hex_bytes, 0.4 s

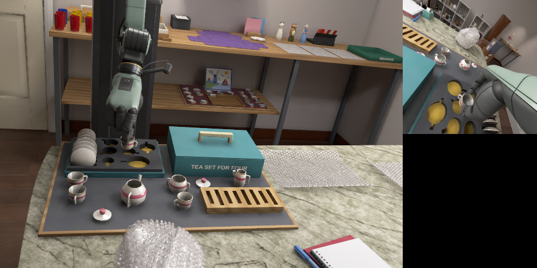R -136 472 919, -1 100 0, -6 0 -100, 18, tips 20 30 149, 20 81 150, 8 54 76, -13 52 67. Base. Camera 557, 6 43 90, 99 -14 0

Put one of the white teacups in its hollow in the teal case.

8117C285D7F980B7E6F9C800800800800800800800800800800800800800800800
